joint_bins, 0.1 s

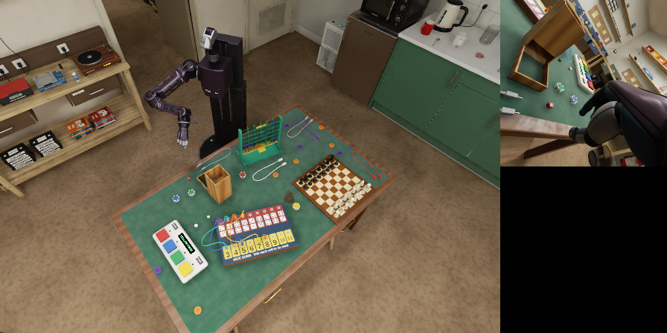R joints 73 33 -81 117 27 -75 54, 532 -11 161, 33 -8 -94, 84 48 26, 12, tips 13 22 105, 13 57 105, 5 37 62, -9 34 55, -18 33 50. Torso joints 602. Base. Camera 1436 723 1472, -55 -19 -81, -33 94 0

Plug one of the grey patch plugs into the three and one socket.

128 119 122 122 123 128 120 39 128 128 128 128 128 128 128 128 128 128 128 128 128 128 128 128 128 128 128
